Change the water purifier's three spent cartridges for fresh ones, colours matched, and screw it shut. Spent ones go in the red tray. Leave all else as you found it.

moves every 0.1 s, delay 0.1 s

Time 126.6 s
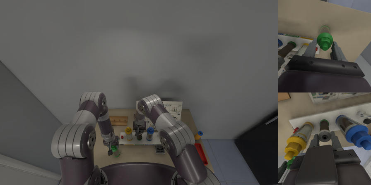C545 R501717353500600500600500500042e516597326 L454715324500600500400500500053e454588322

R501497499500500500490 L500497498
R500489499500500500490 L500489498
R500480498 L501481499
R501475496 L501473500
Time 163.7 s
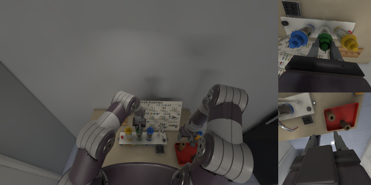C545 R577689328500600500600500500059e569566308 L501706354499600501402499522036e486589322

L498500499499560499500
L498500499499561499500
L498500499499560499500
L498500499499561499500
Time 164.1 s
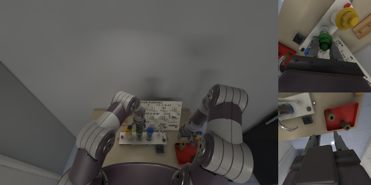C545 R577689328500600500600500500059e569566308 L501706354499600501456499590036e485589322

L498500499498560499500
L498500499498560500500
L498500499499560500500
L498500499499561500500
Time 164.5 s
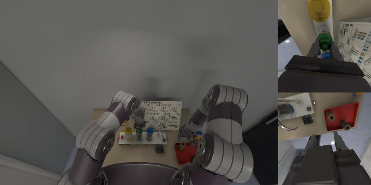C545 R577689328500600500600500500059e569566308 L501706354500600501543499590036e485589322

L498500500499560500500
L498500500499560500500
L498500500499561500500
L498500500499547500500
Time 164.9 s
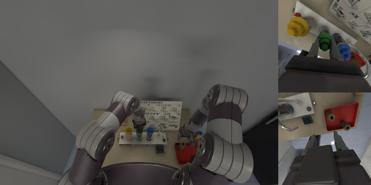C545 R577689328500600500600500500059e569566308 L501706354500600501597499522036e485589322

L498500500499523500500
hold
hold
L498500500500500500513
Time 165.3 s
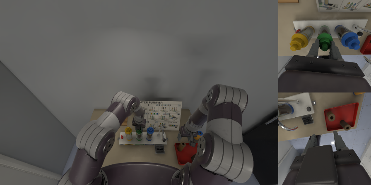C545 R577689328500600500600500500059e569566308 L501706354500600500598500479036e485589322

hold
hold
hold
L499499498500495500500
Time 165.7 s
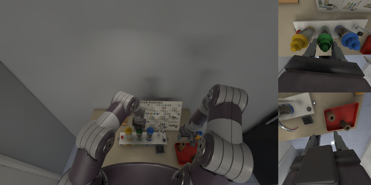C545 R577689328500600500600500500059e569566307 L501707354500600500598500479049e485589322

L500499498500474501500
L500499499500452501500
L499499499500442500500
L498499499500440500500
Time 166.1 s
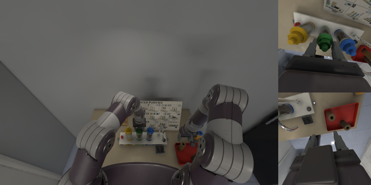C545 R577689328500600500600500500059e569566308 L501707354500600500596500526049e485589322

L499499499500440500500
L499499499500439501500
L499499499500440501500
L499499499500440500500
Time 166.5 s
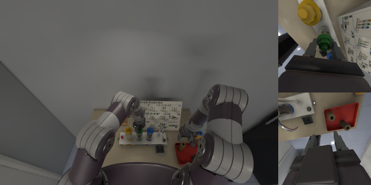C545 R577689328500600500600500500059e569566307 L501707354500600500550500587049e486589322

L499499499500439500500
L499499499500439501500
L499499499500440501500
L499499499500440500500
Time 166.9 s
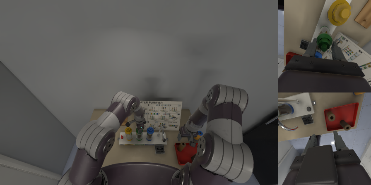C545 R577689328500600500600500500059e569566307 L501706354500600500463500593049e486589322

L499499498500440500500
L499500498500440500500
L499500499500439501500
L499499499500440501500
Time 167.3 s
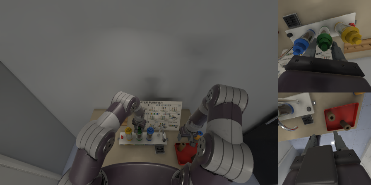C545 R577689328500600500600500500059e569566307 L501706354500600500404500529049e485589322

L499499499500440500500
L499499499501439500500
L499499499501439500500
L499499499500444500500
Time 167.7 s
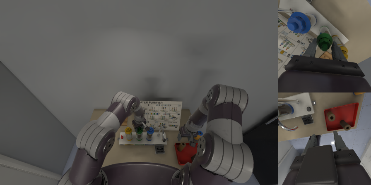C545 R577689328500600500600500500059e569566307 L501707354500600500417500444049e485589322

L499499499500465500500
L499499499500486500460
L499499499500498500460
L499499499500501500462
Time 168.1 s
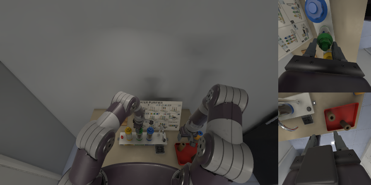C545 R577689328500600500600500500059e569566307 L501706354500600500459500409038e485589322

hold
L499499499500504500500
L499499499500525500500
L499499499500548500500
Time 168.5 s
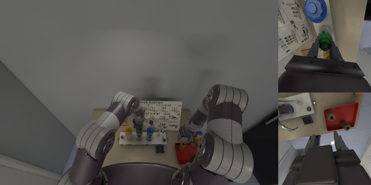C545 R577689328500600500600500500059e569566307 L501706354500600500457500410037e485589322

L499500499500559499500
L499500499500560499500
L499500499500560499500
L499500499500560499500
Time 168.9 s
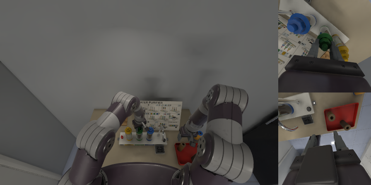C545 R577689328500600500600500500059e569566307 L501707354500600500406500467037e486589322

L498500499500561499500
L498500498499561499500
L498500498499561499500
L498500499499560499500
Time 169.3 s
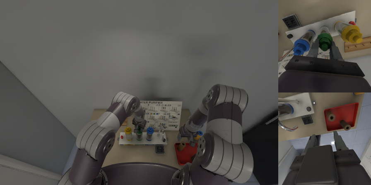C545 R577689328500600500600500500059e569566308 L501707354499600501422499562037e485589322

L498500499499560499500
L498500499499561499500
L498500499498561499500
L498500499498561499500
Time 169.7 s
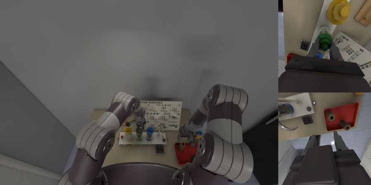C545 R577689328500600500600500500059e569566308 L501707354500600501488499599037e485589322

L497500499498560500500
L497500499499560500500
L498500500499560500500
L498500500499561500500
